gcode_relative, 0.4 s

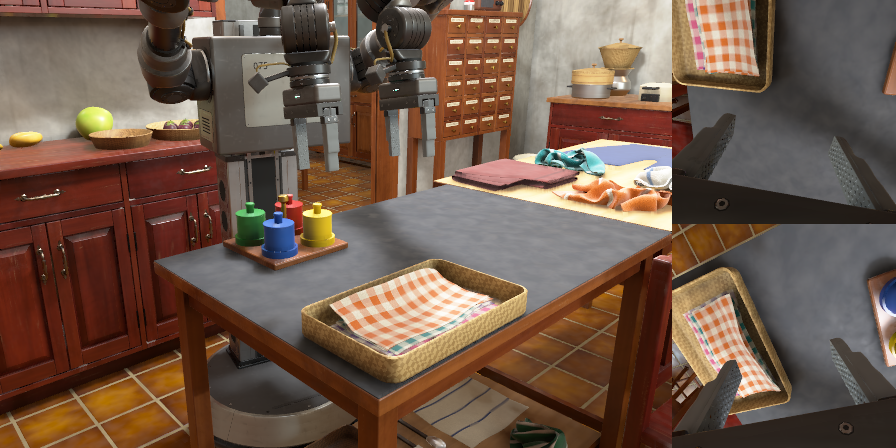R 615 -146 232, 14 1 -99, -99 -10 -14, 82. L 595 50 233, 14 1 -99, -99 -9 -14, 86. Base. Camera 1449 -532 418, -85 43 -30, 45 89 -1

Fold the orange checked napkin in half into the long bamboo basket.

T1 G91 G1 X-10.6 Y2.2 Z13.9 A-0.1 B1.5 C-1.0 S110.0
T2 G91 G1 X-6.9 Y2.5 Z14.0 A-0.3 B1.5 C-0.8 S109.6
